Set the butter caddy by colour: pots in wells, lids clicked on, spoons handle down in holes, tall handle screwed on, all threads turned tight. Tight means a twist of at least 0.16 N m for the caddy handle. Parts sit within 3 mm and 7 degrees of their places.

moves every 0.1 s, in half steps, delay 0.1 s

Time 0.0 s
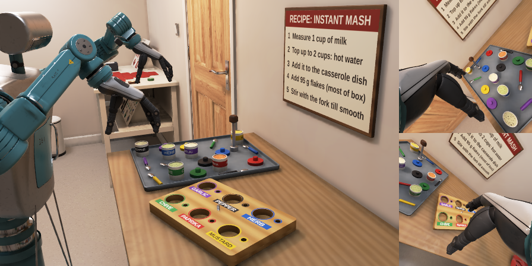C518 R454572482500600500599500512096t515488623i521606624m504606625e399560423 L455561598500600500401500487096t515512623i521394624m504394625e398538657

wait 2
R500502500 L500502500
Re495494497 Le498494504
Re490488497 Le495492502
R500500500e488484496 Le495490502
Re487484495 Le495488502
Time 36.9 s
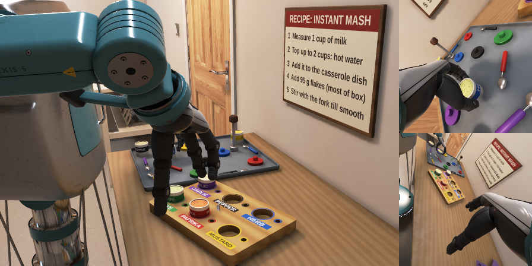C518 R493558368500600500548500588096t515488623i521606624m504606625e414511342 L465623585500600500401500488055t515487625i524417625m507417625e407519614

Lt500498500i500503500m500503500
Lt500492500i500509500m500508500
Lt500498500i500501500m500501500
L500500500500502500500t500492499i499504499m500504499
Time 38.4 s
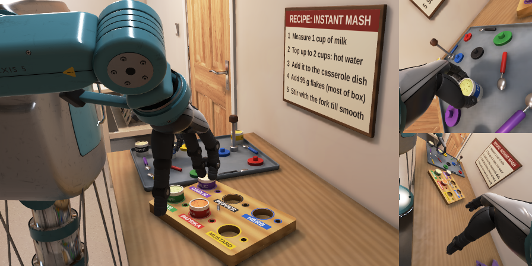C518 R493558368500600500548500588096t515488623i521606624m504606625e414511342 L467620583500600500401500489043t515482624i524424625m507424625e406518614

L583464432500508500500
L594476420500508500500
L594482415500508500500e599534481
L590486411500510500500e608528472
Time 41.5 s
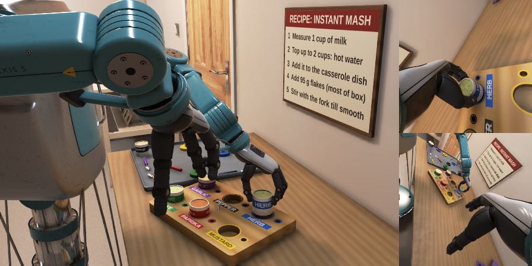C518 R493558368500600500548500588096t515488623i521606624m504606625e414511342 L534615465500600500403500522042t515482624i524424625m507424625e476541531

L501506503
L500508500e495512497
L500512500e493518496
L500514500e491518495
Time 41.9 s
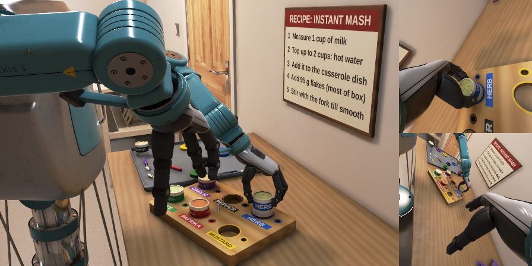C518 R493558368500600500548500588096t515488623i521606624m504606625e414511342 L534617465500600500403500522042t515482624i524424625m507424625e475543531

L500518500e492518494
L500520500e490520493
L500518500e490520493
L500512500e491516495
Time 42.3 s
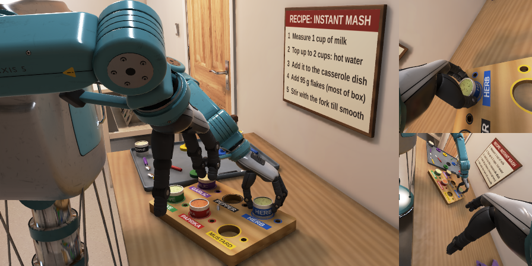C518 R493558368500600500548500588096t515488623i521606624m504606625e414511342 L534621465500600500403500522042t515482624i524424625m507424625e473547529

hold
L500502500
hold
Lt502481496
Lt502485497i499507499m499507498
Lt501495500i500503500m500502500
Lt500501500i500499500m500499500
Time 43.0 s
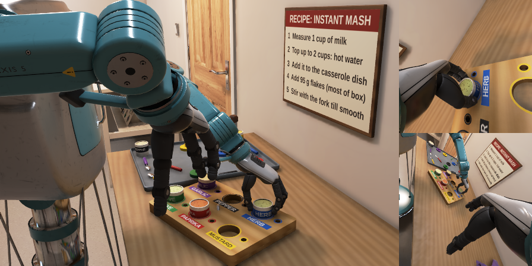C518 R493558368500600500548500588096t515488623i521606624m504606625e414511342 L534621465500600500403500522046t516484624i524423625m506423625e472548529

Lt500501500i500499500
Lt500501500i500498500m500498500
Lt500502500i500498500m500498500
Lt500506500i500494500m500494500
Lt500507500i500494500m500494500
L500500500t500505500m500496500
hold
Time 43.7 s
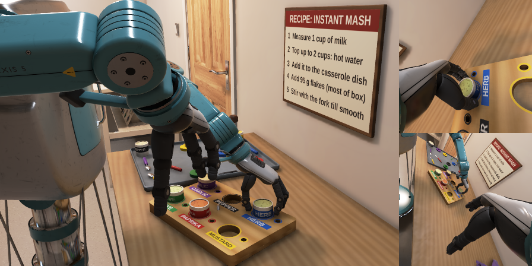C518 R493558368500600500548500588096t515488623i521606624m504606625e414511342 L534622465500600500403500522058t515490625i524417625m507416625e472549529

L499496502502502501500
L497468510502506501500
L492442525500512500500
L480442562500522500500
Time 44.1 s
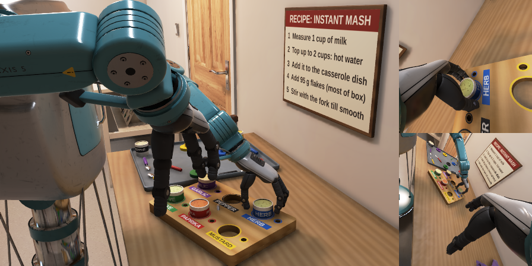C518 R493559367500600500548500588096t515488623i521606624m504606625e414511342 L533617467500600501403500525060t515491625i524416625m507416625e474546535

L468456598499532502500m500499500e502468638
L459470616499536502500e486464648
L454478618499538502500e469464641
L449484615499538502500e460462628
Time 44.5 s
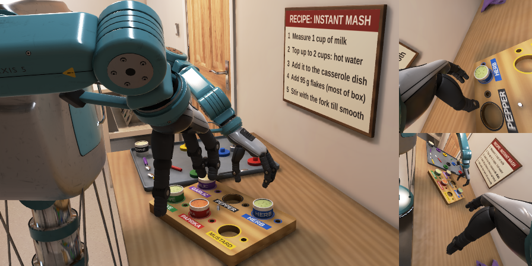C518 R493558368500600500548500588096t515488623i521606624m504606625e414511342 L527609487500600500411500546060t515491625i524416625m507415625e472539565

L447486614499538502500i499499500e452456617
L442490614501538503500
L441492613501538503500
L437494612499538502500
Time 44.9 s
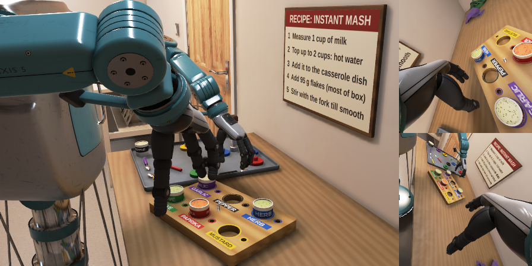C518 R493558368500600500548500588096t515488623i521606624m504606625e414511342 L516606511500600500428500569061t515491624i523415625m507415625e460530588

L435494611499538502500t500501500
L432496609501538503500
L427498604501538503500
L424500603499538502500
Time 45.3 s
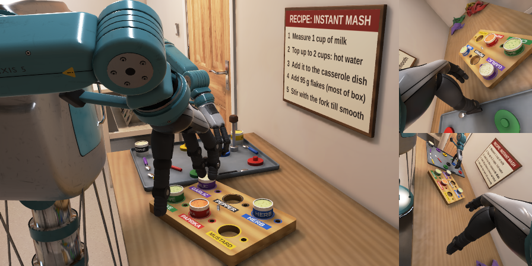C518 R493558368500600500548500588096t515488623i521606624m504606625e414511342 L500605537500600501452499588062t515492625i523415625m507415625e444523603

L420500601500538500500m500499500
L419500598500538500500
L416502596499540502500
L412504594501540503500
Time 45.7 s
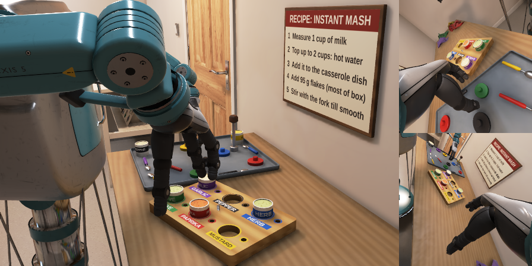C518 R493558368500600500548500588096t515488623i521606624m504606625e414511342 L485604555501600500474500597062t515492625i523415625m507414625e426522611

L409506591501538503500i500499500
L407508587499538502500
L405510586499538502500
L402512583502538501500
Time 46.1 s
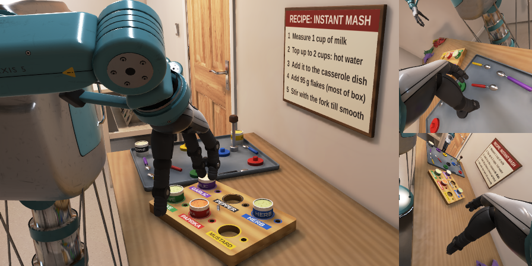C518 R493558368500600500548500588096t515488623i521606624m504606625e414511342 L466605574500600500502500600063t515492625i523414625m507414625e412518613

L400514579502538501500t500501500
L400518575501538503500
L408524568501534503500
L433532549502526501500
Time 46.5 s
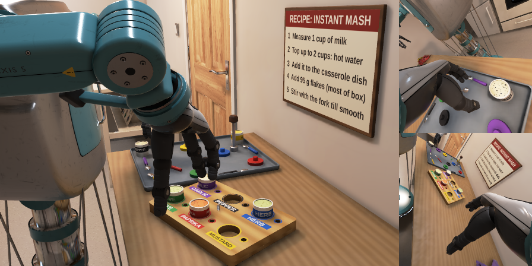C518 R493558368500600500548500588096t515488623i521606624m504606625e414511342 L444609593500600500532500595063t515492625i523414625m507414625e403515614

L461536528502516501500
L483524512499508502500
hold
hold
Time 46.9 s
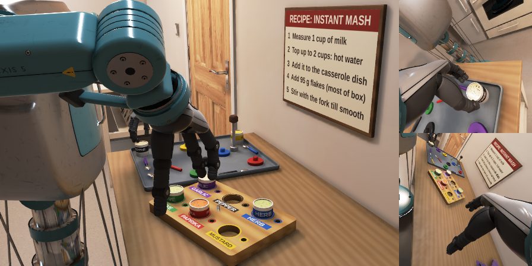C518 R493558368500600500548500588096t515488623i521606624m504606625e414511342 L439614596500600499539501592063t515493625i523414625m507414625e403516614

hold
hold
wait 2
L501524498
L500546496503500499500t500498500i500502500m500502500
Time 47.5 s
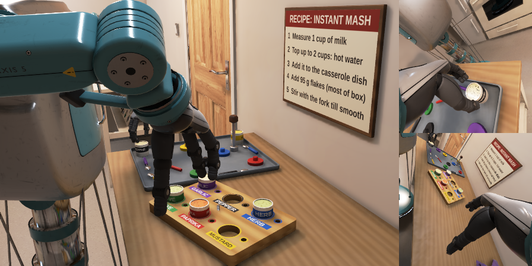C518 R493558368500600500548500588096t515488623i521606624m504606625e414511342 L439614596500600500539500592063t515493625i523414625m507414625e405516614

L502548496t500497500
L501534498t500490500i500505500m500505500
L500518500t500498500i500501500m500501500
Lt500501500
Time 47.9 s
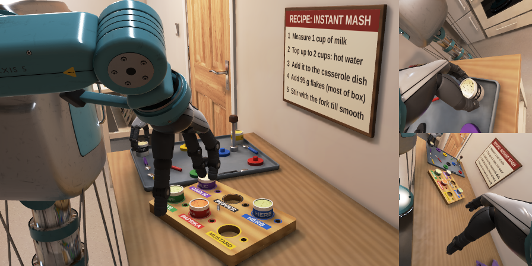C518 R493558368500600500548500588096t515488623i521606624m504606625e414511342 L439623596500600501539499592054t515487625i523418625m507418625e409520613

hold
Lt500498500i500503500m500503500
Lt500491500i500509500m500509500
Lt500498500i500501500m500501500
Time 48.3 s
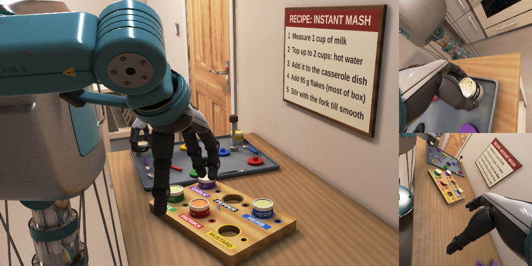C518 R493558368500600500548500588096t515488623i521606624m504606625e414511342 L439623596500600501539499592050t515486625i523421625m507421625e409520613

Lt500492499i500504500m500504500
Lt501486498i500506499m500506499
Lt501480496i500510499m500510498
hold
Lt501481496i499511498m499510497
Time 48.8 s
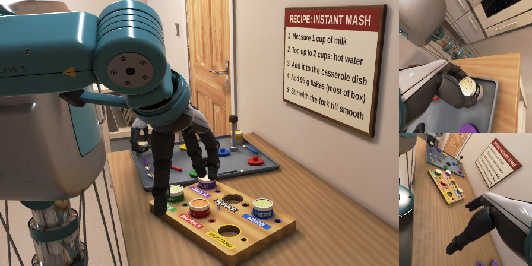C518 R493558368500600500548500588096t515488623i521606624m504606625e414511342 L439623596500600501539499592043t515481624i524423625m507423625e409520613

Li499512498
hold
Li499511498m500510498
L501494498
L505466491
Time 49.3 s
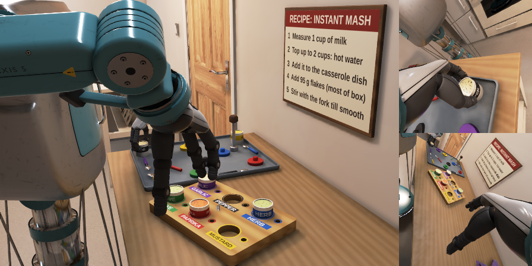C518 R493558368500600500548500588096t515488623i521606624m504606625e414511342 L439623596500600501539499592043t515481624i524423625m506424625e409520613

L514436480500498500500
L535428453500496500500
L556436425498496499500
L568450409498496499500
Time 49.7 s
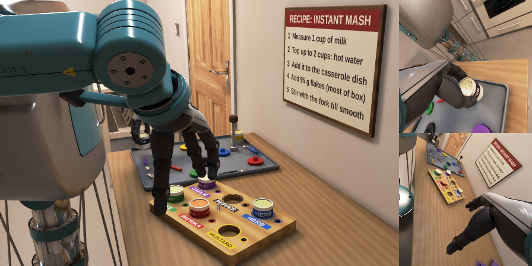C518 R493558368500600500548500588096t515488623i521606624m504606625e414511342 L444611589500600501537499593043t515481624i524423625m506424625e405516614

L571462404499496502500
L572472402499496502500
L575478401500494500500
L576482399498494499500
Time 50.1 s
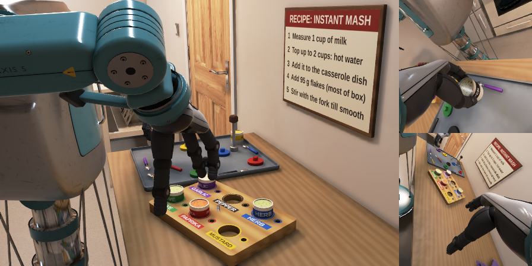C518 R493558368500600500548500588096t515488623i521606624m504606625e414511342 L458604568500600501535499594043t515481624i524423625m506424625e417520613

L576486399498496499500e587524479
L574490398498496499500e593522471
L576492399500494500500e596524461
L576496399500494500500e592522455
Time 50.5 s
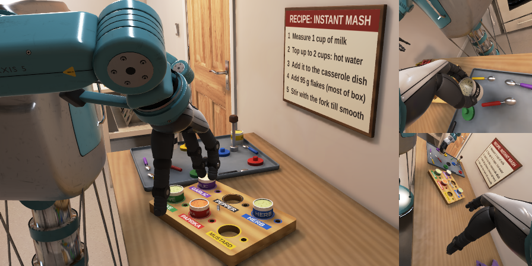C518 R493558368500600500548500588096t515488623i521606624m504606625e414511342 L476601543499600501531499595043t515481624i524423625m506424625e437526606

L576498399499496497500e592520446
L576500399499496497500e591518436
L574504398498496499500
L574506398498496499500
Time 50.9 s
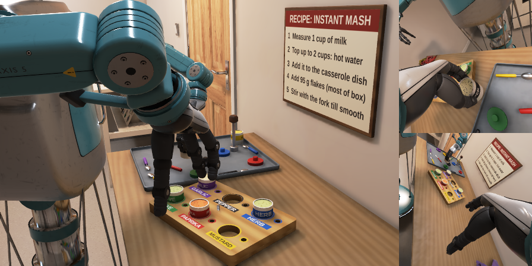C518 R493558368500600500548500588096t515488623i521606624m504606625e414511342 L492601522499600501528499596043t515481624i524423625m506424625e456530592

L575510401501494498500
L575516401501494498500t502480496
L574522403e559520396
L569532407499496497500e549522390
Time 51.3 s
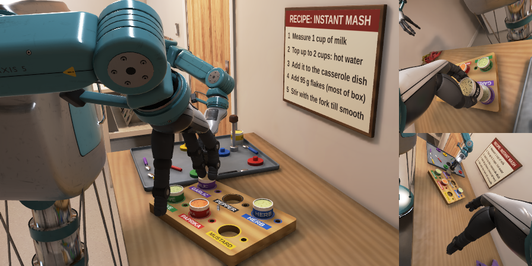C518 R493558368500600500548500588096t515488623i521606624m504606625e414511342 L505604503499600501525499597043t515481624i524423625m506424625e470535571

L564540418499494497500e535528390
L541548445e518532415
L521548472
L507532495
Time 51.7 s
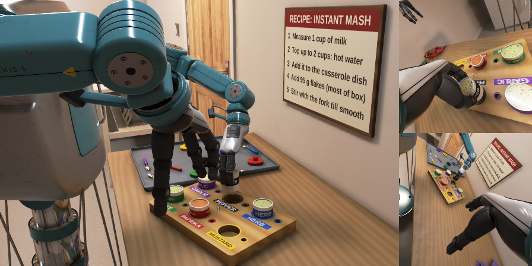C518 R493559367500600500548500588096t515488623i521606624m504606625e414511342 L516614487499600501522500597043t516481624i524423625m506424625e475541552

L502512501
hold
hold
hold
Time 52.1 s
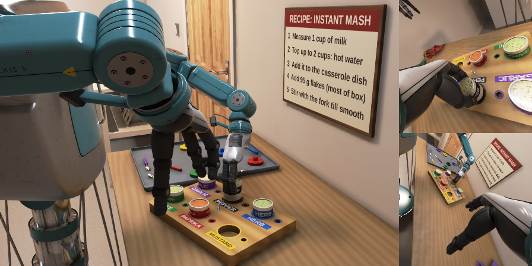C518 R493558368500600500548500588096t515488623i521606624m504606625e414511342 L517615487500600501522499597043t516481624i524423625m506424625e474542552

hold
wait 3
L502500501
L504502502
L503504499
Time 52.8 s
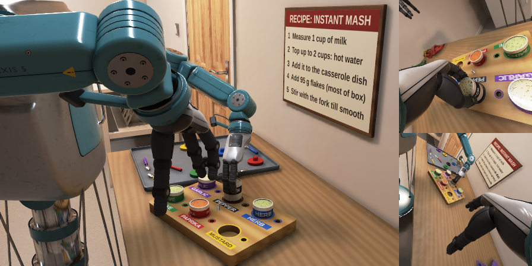C518 R493558368500600500548500588096t515488623i521606624m504606625e414511342 L517616487500600501522499597043t516481624i524423625m506424625e474542551

L501504498
L500506500
L499512502
L500518500
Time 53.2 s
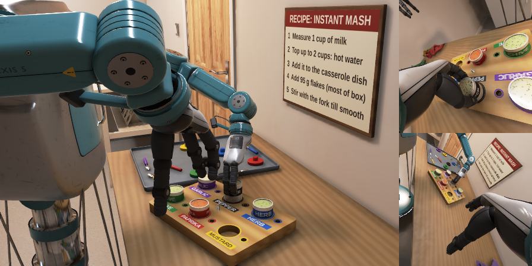C518 R493558368500600500548500588096t515488623i521606624m504606625e414511342 L517618487500600501522499597043t516481624i524423625m506424625e474543550

L500520500
L500518500
L500512500
L500506500
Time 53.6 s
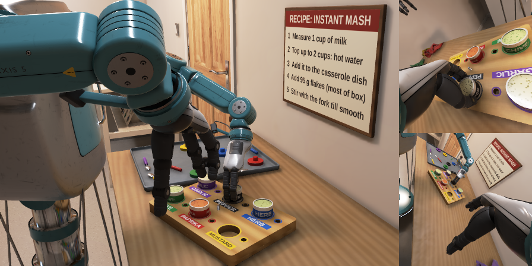C518 R493558368500600500548500588096t515488623i521606624m504606625e414511342 L517621487500600501522499597043t516481624i524423625m506424625e473546548

hold
hold
Lt502485497i498508499m500507498
L500500500t501495500i499503500m500502500
Lt500501500i500499500m500499500
